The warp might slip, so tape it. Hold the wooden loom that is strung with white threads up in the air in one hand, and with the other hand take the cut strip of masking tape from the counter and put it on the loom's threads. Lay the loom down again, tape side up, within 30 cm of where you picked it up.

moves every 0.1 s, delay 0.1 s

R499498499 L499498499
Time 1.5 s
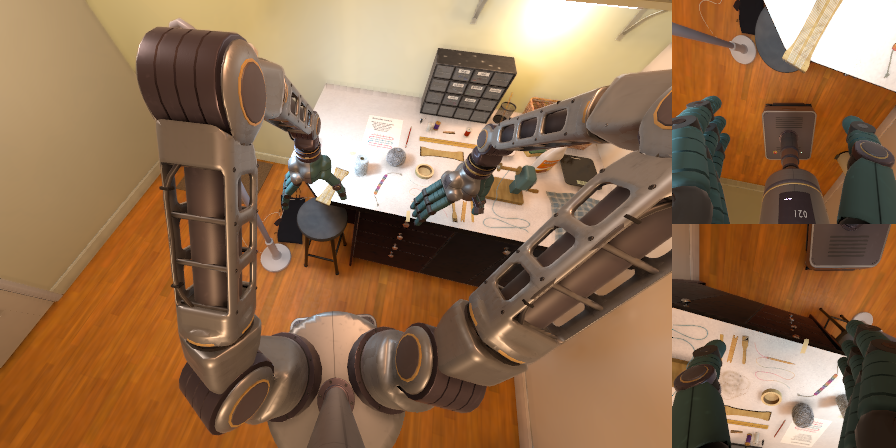C559 R605699384499600500400499495202t500381732i537616735m500616735r463616735e597535303 L477704406500600501600500505202t500620732i537383734m500383734r463383734e462541324

Li500497499r500497499
Li500483493r500483493
Li500472487r500472487
Li500462478r500462478
Li500477485r500477485
Li500480485r500480485
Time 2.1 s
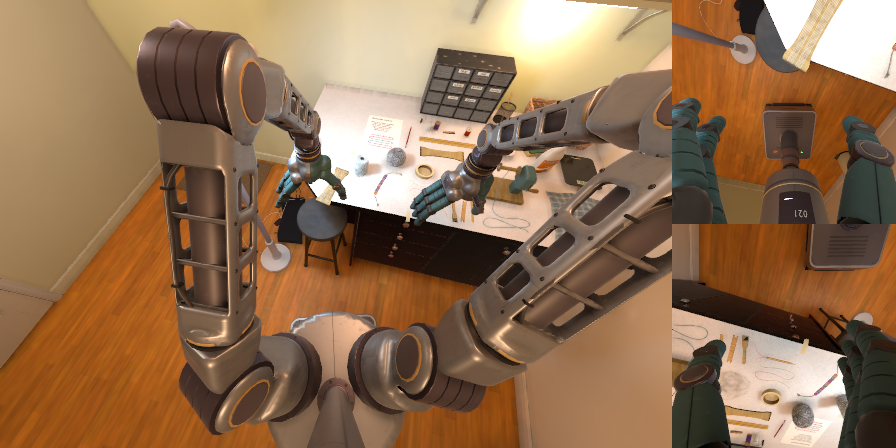C559 R606699384499600500400499495202t500381732i537616735m500616735r463616735e597535303 L477704406500600500600500505202t500620732i537350718m500383734r463350718e462541324

Li500489491r500489491
hold
hold
Ri500504499r500504499 Li500499499r500499499
Ri500517493r500517493
Ri500528487r500528487
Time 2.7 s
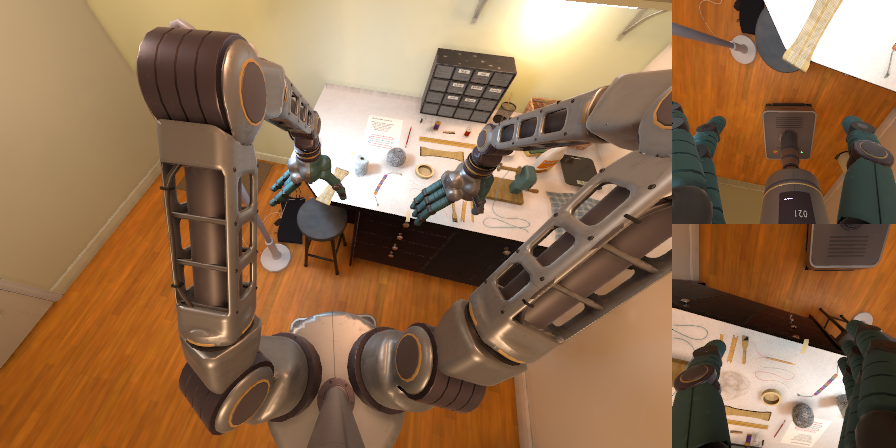C559 R606699384499600500400499495202t500381732i537617735m500616735r463617735e597535303 L477704406500600500600500505202t500619732i537337708m500383734r463337708e462541324

Ri500537478r500537478 Li500498498r500498498
hold
Ri500520485r500520485
Ri500511491r500511491 Li500497497r500497497
hold
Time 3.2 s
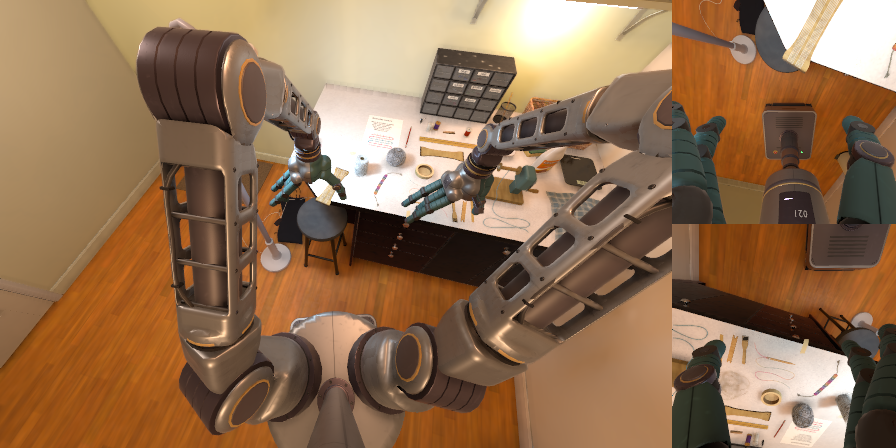C559 R605699384499600500400499495202t500381732i537658712m500616735r463658712e597535303 L477704406500600500600500505202t500619732i537338709m500383734r463338709e462541324

Rt500501500 Li500498497m500501500r500498497
R498500499501502500500t500506500m500494500 L498500499501499499500t500494500m500506500
R496502499502506501500t500512500m500489500 L497501499502497497500t500488500m500512500
R494505499503511502500t500511500m500489500 L496502498504495494500m500512500
R492507500504515503500t500510499m500489499 L495502499505494492500t500490500m500511500
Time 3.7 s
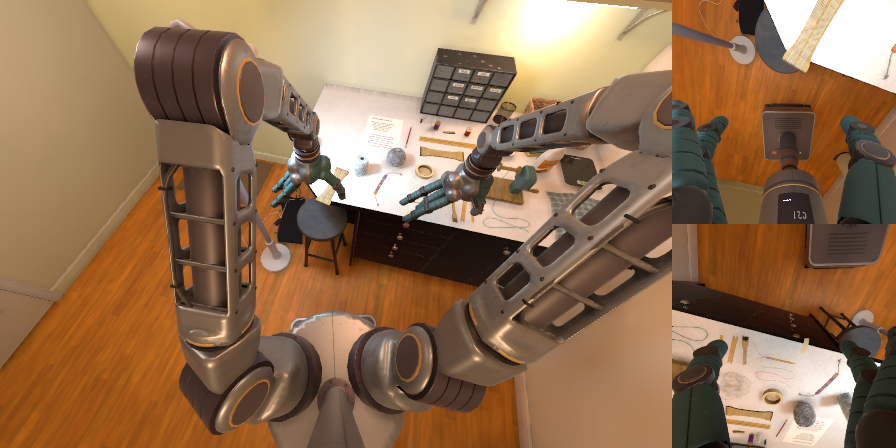C559 R605700384499600501400499498196t500386732i537664707m500610735r463664707e596535303 L477704406501600502600499507196t500614732i537343713m500390735r463343713e461541324

R490509500504517504500t500507500m500489500 L494504498506493491500t500493500m500511500
R490509500505518504500t500506500m500489500 L495504499506492491500t500494500m500511500
R491509501505517504500t500506500m500488500 L495505499506492491500t500494500m500511500
R491509500505517504500t500507500m500489500 L496504499506492491500t500493499m500511500
R491509501505517504500t500508500m500489500 L495504499506492490500t500492499m500511500
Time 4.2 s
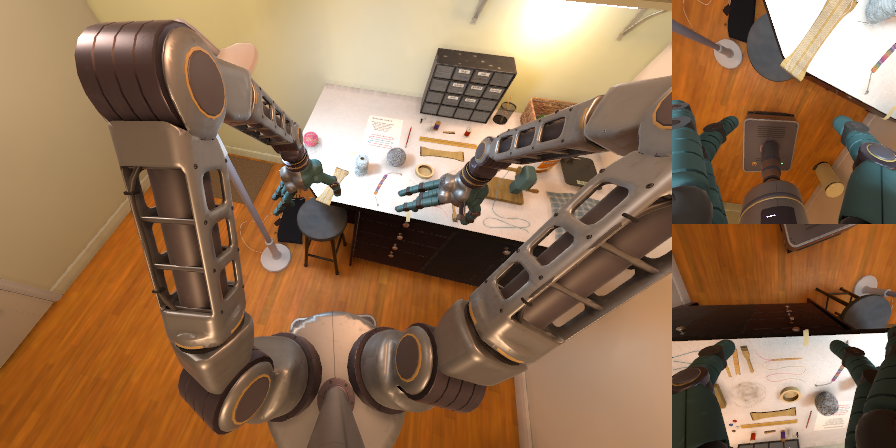C559 R601705385494599509404492528166t500399732i537664707m500593735r463664707e597535303 L476707407514598512597484518166t500602733i537343713m500407735r463343713e449538322

R490509500505517504500t500508500m500488500 L495504498506493490500t500492499m500511500
R490509500505517504500t500508500m500488500 L494504498506493490500t500492500m500511500
R490510500505517504500t500508499m500488500 L495504498506492491500t500491500m500512500
R490509500505516504500t500509499m500488500 L495504499506492491500t500491500m500512500
R490509500504516504500t500509500m500488500 L496505499506493490500t500490500m500512500
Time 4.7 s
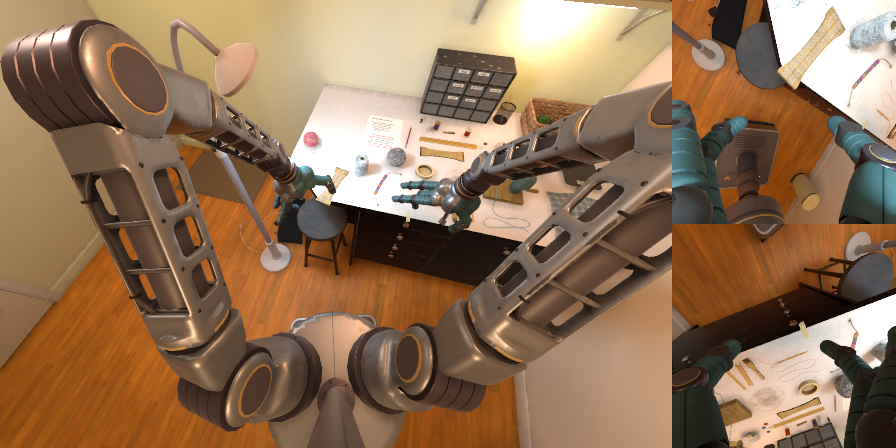C559 R597711387492598519419482556137t500410732i537664707m500575735r463664707e597536305 L474710407527593525590467529138t500591732i537343713m500424735r463343713e431539321

R491508500504515503500t500510500m500488500 L496505499505494491500t500490500m500512500
R491507501504514503500t500510500m500488500 L495504498505494491500t500490500m500512500
R491506500504512503500t500511500m500488500 L497502498504494492500t500490500m500512500
R493507500503512503500t500510500m500488500 L496503498504495492500t500490500m500512500
R493507499503512503500t500510500m500488500 L497504498504495492500t500490500m500510500
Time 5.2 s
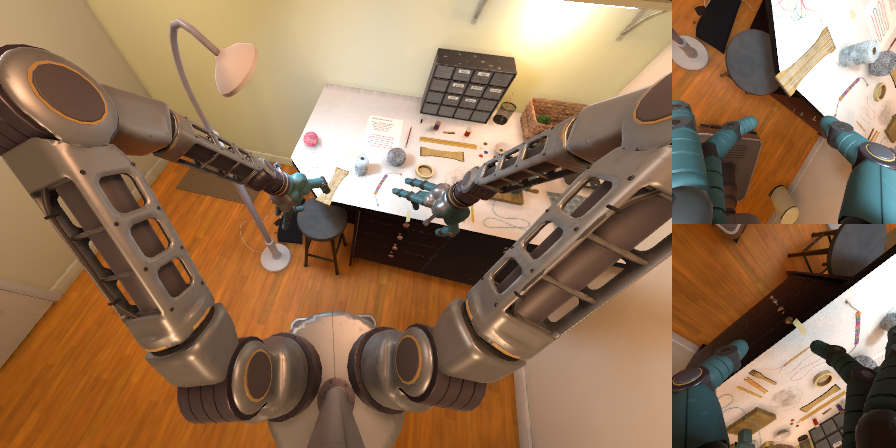C559 R593716388493596528439474575106t500423732i537664707m500557735r463664707e596536307 L473712408535586537581452535107t500577732i537343713m500442735r463343713e409546320

R492507500503512503500t500510500m500488500 L496505499505495492500t500489500m500505500
R491507501504513503500t500512500m500488500 L497504499505494492500t500488500m500503500e448535497
R491508501504515503500t500512500m500488500 L497504499506494491500t500488500m500502500e449538496
R490509501504516503500t500512500m500488500 L498505498506494490500t500488500e448544496
R489510500504517504500t500512500m500488500 L497506499506493490500t500494500e445550494
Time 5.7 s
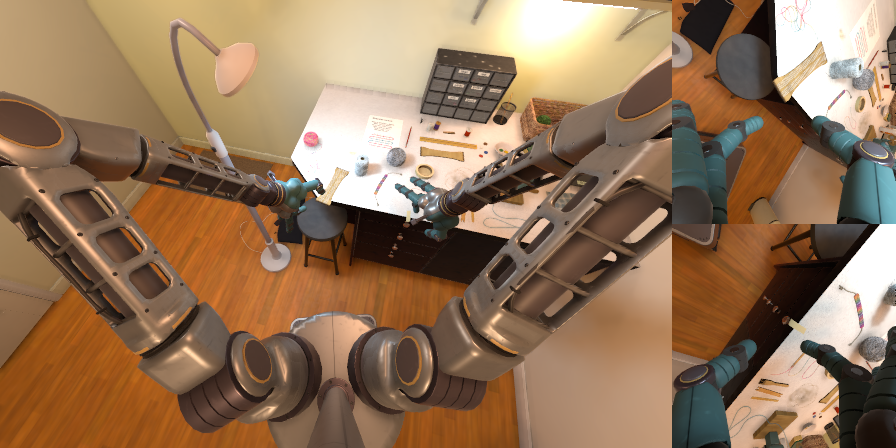C559 R589721389496594535460466585074t500438732i537664707m500540735r463664707e594538312 L472715408540579547571441539082t500562732i537343713m500451735r463343713e387559319

R490510501505517504500t500512500m500494500 L497507499506492490500t500497499i500494495m500507498r500494495e447554493
R490510500505517504500t500512500m500494500 L497507498507493490500t500499500i500493493m500500499r500493493e450558491
R490510501505517503500t500512500 L498506498507493489500m500500499
R490510501504516504500t500513500 L498506499507493489500t500494499i500498498m500506499r500498498
R490509501504515504500t500513500 L498507499506493490500t500489498i500502502m500515497r500502502
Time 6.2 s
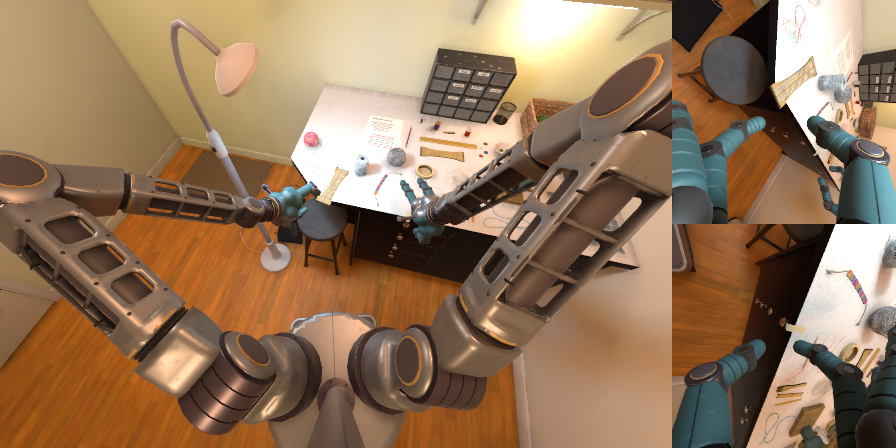C559 R585727390502590542492458590045t500455732i537664707m500528735r463664707e593542319 L471717409544566560555427540073t500555732i537341711m500454734r463341711e364582314

R493508500504514503500t500512500 L499506498506494492500t500487498i500507505m500518497r500507505
R494506500503510502500t500503499i500498502m500494498r500498502 L500504498505495493500t500499501i500492493m500492502r500492493
R495504500502507502500t500502500i500501500m500500499r500501500 L500502499503497495500i500492493m500486503r500492493
Rt500503500m500501500 L500501499502498497500i500490491r500490491
hold
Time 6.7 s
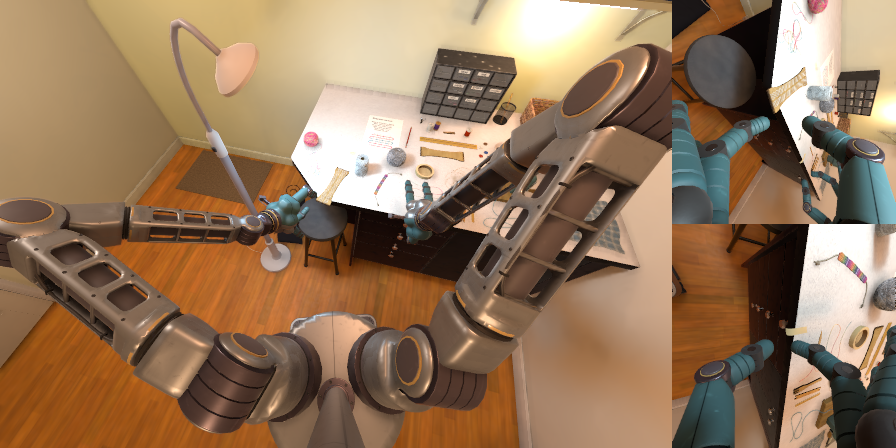C559 R582731391508588546514453587029t500467732i537663707m500524734r463663707e593547326 L470720409545556570541418539061t500548731i537339710m500458734r463339710e351604309

hold
R500499499500500500500
R500499499
hold
hold
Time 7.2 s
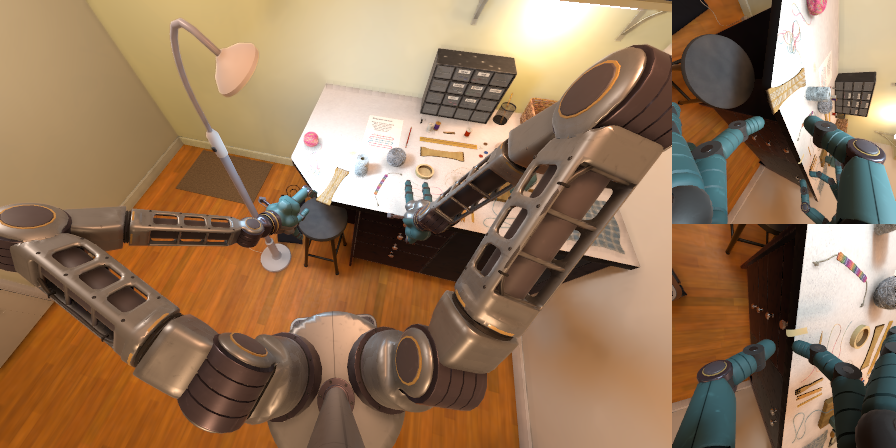C559 R581731391509588546515453587028t500470732i537664707m500527734r463664707e592547326 L470720409545554571540417538069t500550732i537336706m500453734r463336707e350607308

hold
L501498498
R500497498 L501497498
L501497498
hold
hold
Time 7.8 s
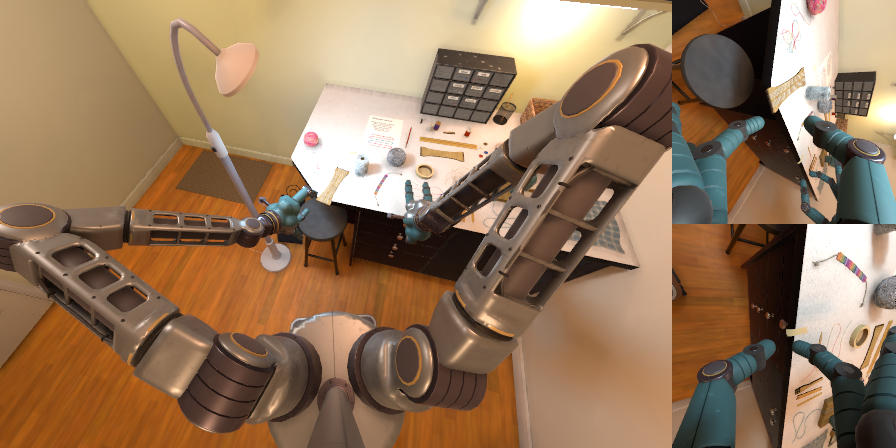C559 R581731390509588546515453587028t500470732i537664707m500527734r463664707e592547326 L470720409545554571540417538069t500550732i537336706m500453734r463336706e350606308

L500498499
R501500499501500500500 L501500499
R501503499505500499500 L502504501501499498500
R501507499509500499500 L504510503502497497500
R500511499513500498500 L505517504503496495500
R500514499517500498500 L508521505504495494500
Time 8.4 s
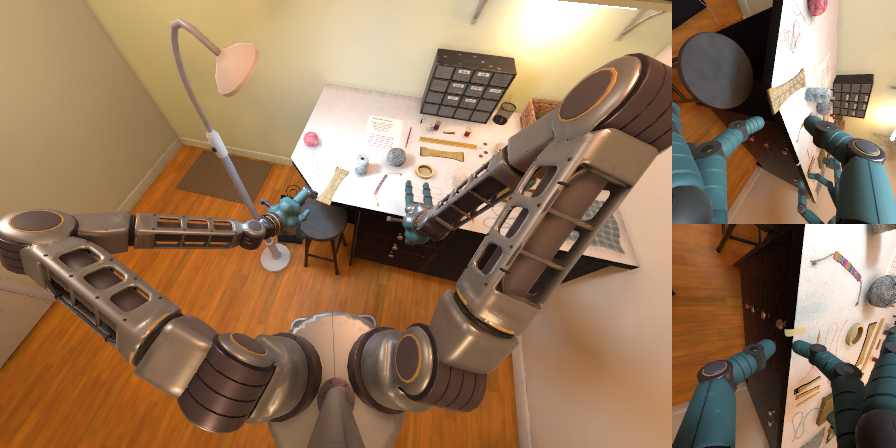C559 R582733391510584553514446583028t500470732i537664707m500527734r463664707e596551328 L471723410545552573537415538069t500550732i537336706m500453734r463336706e349612309

R499516499518500497500 L508523505505494493500
R498516499519500498500e525568538 L508523506505494493500
R499515499519499498500e523575536 L507522505505494493500
R500515498518500498500e520579532 L507521505505494494500
R500514499517500497500 L507520504504495494500
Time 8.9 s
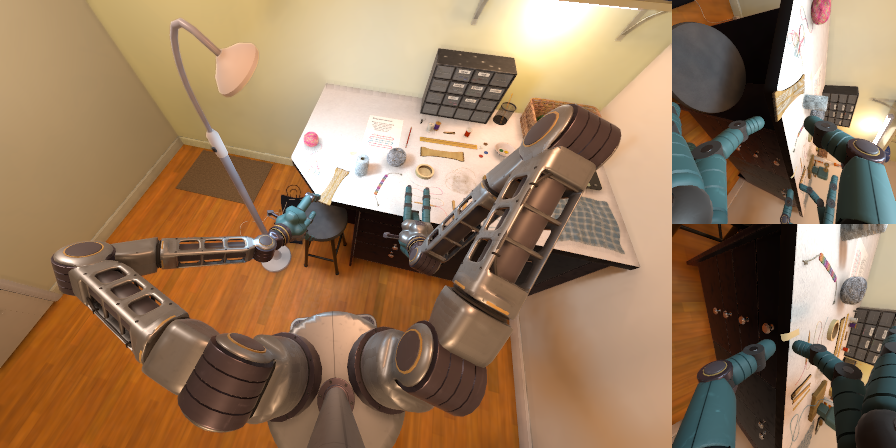C559 R582740392513564576511423563028t500470732i537664707m500527734r463664707e607579344 L475734414543541580523409534069t500550732i537336706m500453734r463336706e346645306

R500512500514500497500 L506517504503496495500
R500509499511500498500 L504512503502497496500
R500506499508500499500 L502507501502497497500e505522497
Le503510500
L500500499
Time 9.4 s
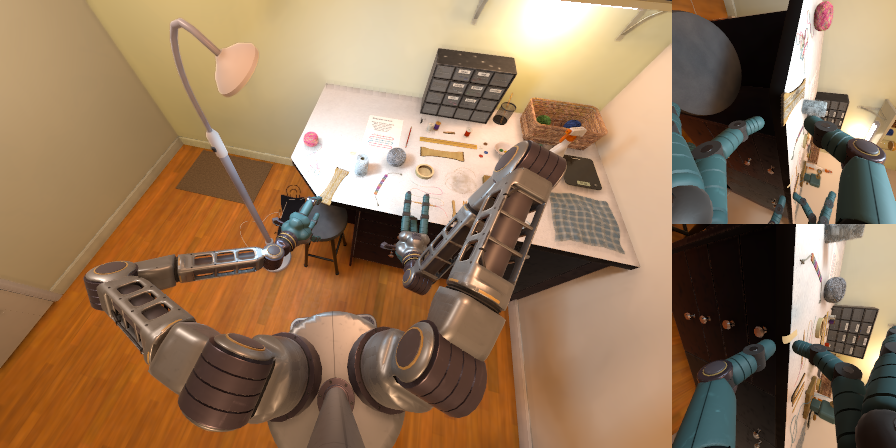C559 R582745392515547587508412547028t500470732i537664707m500527734r463664707e612607353 L477741416540534585514406531069t500550732i537336706m500452734r463336706e348666302

hold
hold
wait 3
L499498500
hold
hold
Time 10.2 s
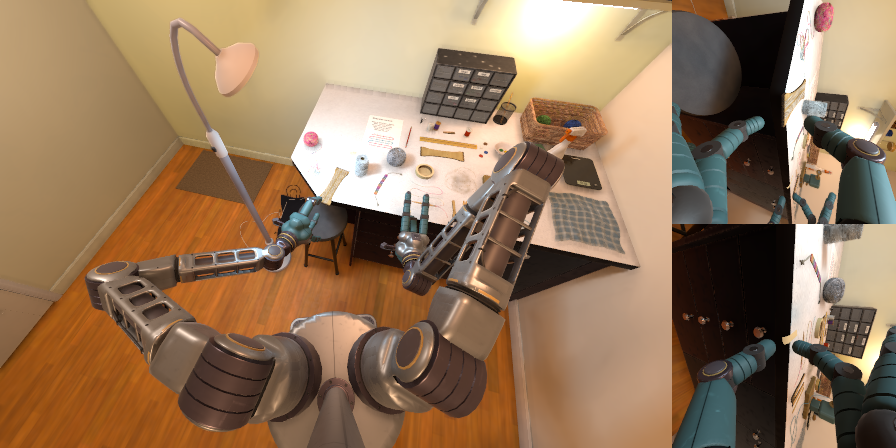C559 R582745393515547587508412546028t500470732i537664707m500527734r463664707e612608354 L477741416540534585514406531069t500550732i537336706m500452734r463336706e348667302

hold
L504503505
L507508511
L511513519
L513515524
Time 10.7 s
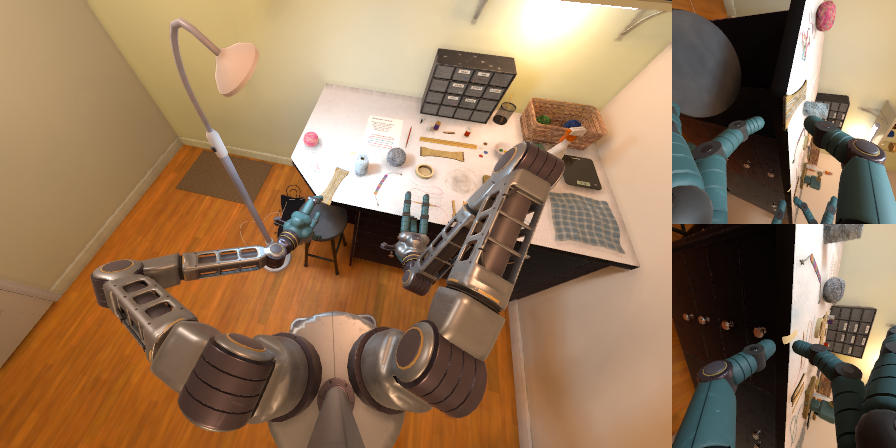C559 R582745393515547587508412546028t500470732i537664707m500527734r463664707e612608354 L478744420540534585514406531069t500550732i537336706m500452734r463336706e350668304

L514516527500499500500
L515514526
L514508525
L512502523
L509499518
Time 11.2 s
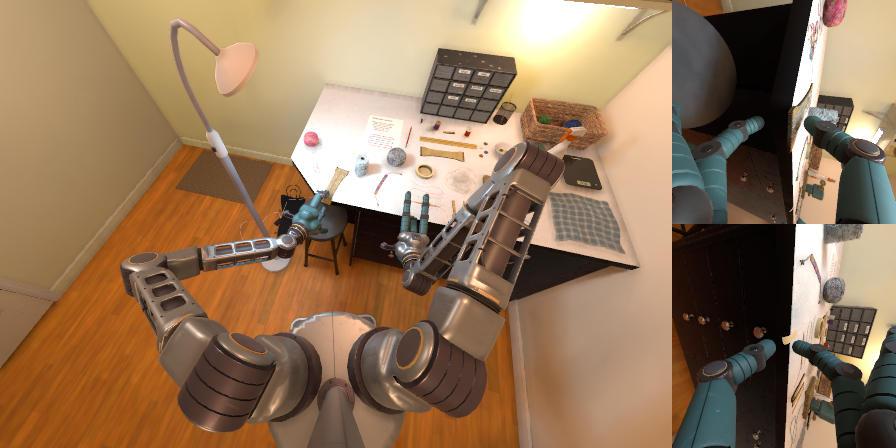C559 R582745392515547587508412546028t500470732i537664707m500527734r463664707e611608354 L485751434540533586514406530069t500550732i537336706m500452734r463336706e359677313

L506500512
R501500501502500500500 L503505506
R502503504503501499500 L500510500
R504505509504501499500 L496508492
R505504512504501499500 L493502486
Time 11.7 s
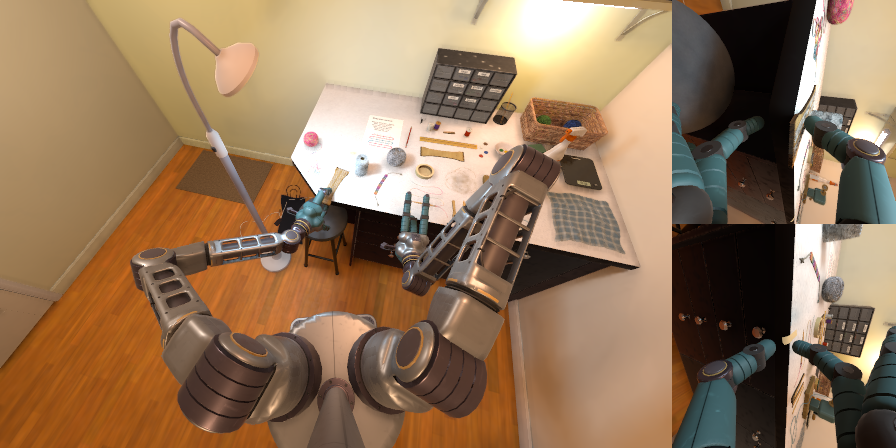C559 R582746394516545588508411544028t500470732i537664707m500527734r463664707e611611354 L487754438540534585514406531070t500551732i537336706m500452734r463336706e363678318

R505502512 L492500482
R503500511 L492499483e493497492
R501498509 L495493488t500497499e495492498
R501498506 L498487494e497489503
R500498502 L500488498e499491504
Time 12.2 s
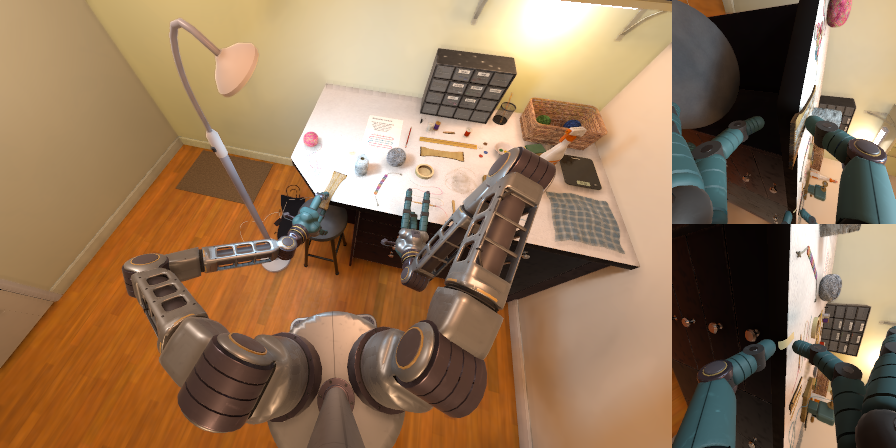C559 R584747400517542589507409541028t500470732i537664707m500527734r463664707e611613355 L484753432539534586514406531070t500551732i537336706m500452734r463336706e359678313

Le500496503
R500498499 Lt500500501
L500498499
Rt500503500m500498500 Lt500498500m500502500
Rt500505500m500495500 L499497497503500499500t500495500m500505500
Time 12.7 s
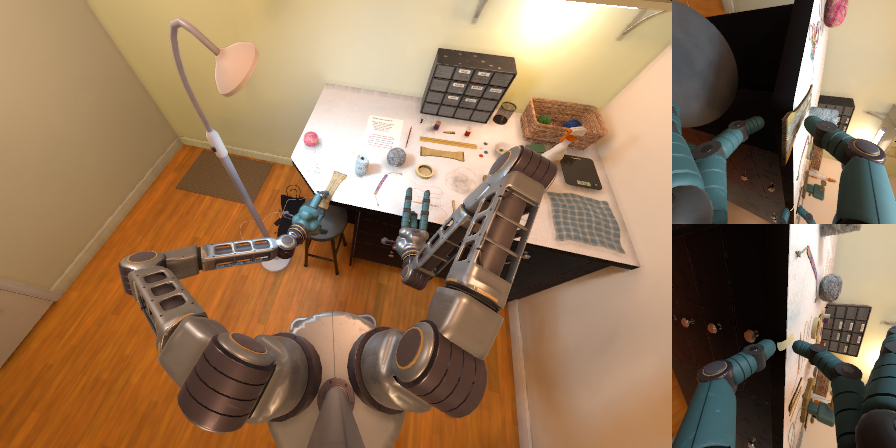C559 R584747401517542589507409542028t500470732i537664707m500527734r463664707e611612355 L484751432540534585514406531069t500550732i537336706m500452734r463336706e358675313

R499499500t500505500 L498497495506500498500t500494499
Rt500505500m500495500 L497496493509500496500t500495500m500505500
Rt500505500m500495500 L496494492511500494500t500495500m500504500
Rt500505500m500495500 L496494491512500493500t500495500m500504500
Rt500505500m500495500 L496494491513500494500t500495500m500504500
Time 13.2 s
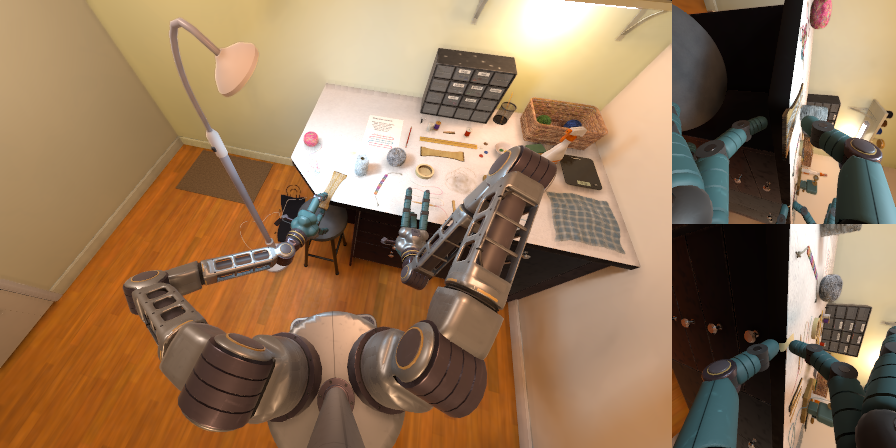C559 R584747401517542589507409542014t500477732i537664707m500520735r463664707e611612355 L483749429541521589509402519056t500544732i537336706m500459734r463336706e358687303

R500498499t500505500m500495500 L496494492512500495500t500495500m500504500e512545457
Rt500505500m500495500 L496496494511500495500t500495500m500504500e511531471
Rt500505500m500495500 L497496495508500496500t500495500m500504500e507515488
Rt500505500m500495500 L498498496506500497500t500495500m500504500e504506498
Rt500505500m500495500 Lt500495500m500504500
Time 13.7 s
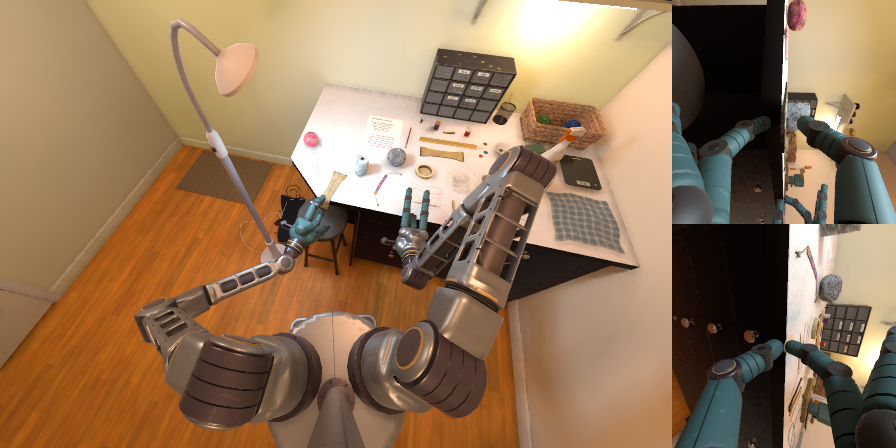C559 R584747401517542589507409542001t500484732i537664707m500513735r463664707e611612355 L482747426542502591501400502043t500537732i537336706m500465734r463336706e361705286

Rt500505500m500495500 L500498499t500495500m500504500
Rt500506499m500494499 Lt500496500m500504500
Rt500505498m500493497 Lt500496500m500504500
Rt500513494i500496503m500482492r500496503 Lt500496500m500504500
Rt500519491i500491507m500472486r500491507 Lt500496500m500504500
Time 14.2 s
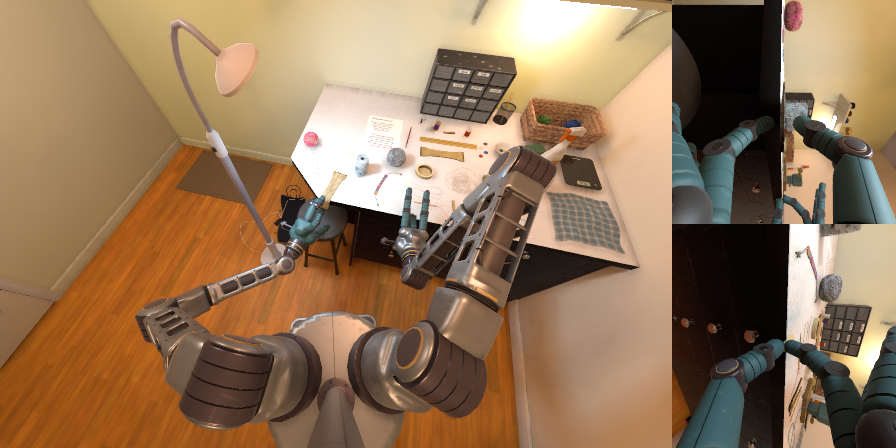C559 R584747401517542589507409542000t500485733i537664707m500512736r463664707e611613355 L481747426542500591500400500031t500530732i537336706m500471734r463336706e362705286

Rt500521490i500487510m500469484r500487510 Lt500496500m500504500
Ri500490508r500490508 Lt500496500m500504500
Ri500495504r500495504 Lt500496500m500504500
Ri500498501r500498501 Lt500496500m500504500
Ri500498501r500498501 Lt500496500m500504500
